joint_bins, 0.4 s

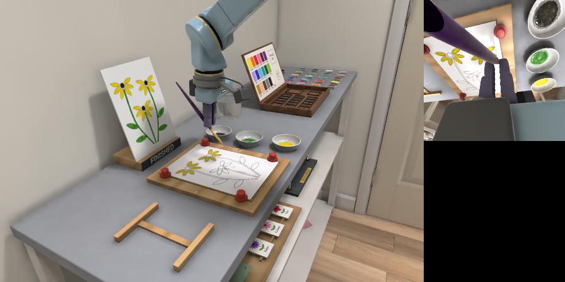R joints -33 53 -39 84 22 61 -33, 656 111 88, 7 -1 -100, 1 -100 1, 7. Torso joints 504. Camera 304 664 355, 48 -76 -44, -86 -51 -5

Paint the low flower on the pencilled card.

134 97 127 195 145 88 98 0 128
